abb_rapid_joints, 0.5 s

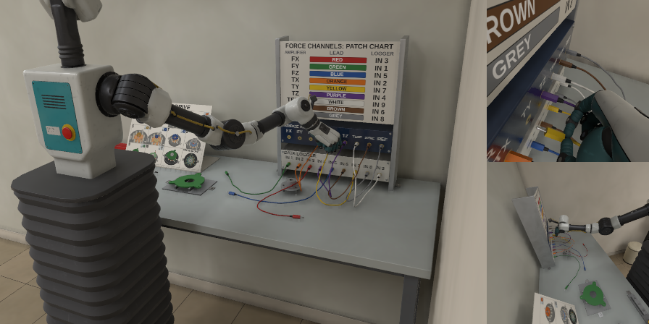R joints 49 26 44 -11 -68 87, 610 -579 156, 40 6 -91, -4 -100 -8, 0, tips 17 35 106, 20 50 107, 6 45 63, -10 43 56, -22 42 51. Torso joints 439. Base. Camera -928 -956 736, 84 40 -36, 42 -91 -5
MoveAbsJ [49.0,25.9,44.3,-11.0,-68.2,87.1], vmax, fine, tool0;
g_MoveTo 0.0;
Set_thumb [17.3,34.9,106.2];
Set_index [20.4,50.0,107.3];
Set_middle [6.1,45.1,62.8];
Set_ring [-10.4,43.0,55.7];
Set_little [-22.0,42.0,51.0];
Set_torso [439.2];
Set_base [0.0,0.0,0.0];

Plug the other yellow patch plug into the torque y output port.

MoveAbsJ [49.1,25.7,42.9,-11.6,-66.7,87.6], vmax, fine, tool0;
g_MoveTo 0.6;
Set_thumb [18.3,42.4,102.2];
Set_index [20.7,42.6,103.0];
Set_middle [6.1,44.3,62.6];
Set_ring [-10.6,43.4,55.4];
Set_little [-21.4,41.3,51.1];
Set_base [0.0,-0.1,0.0];
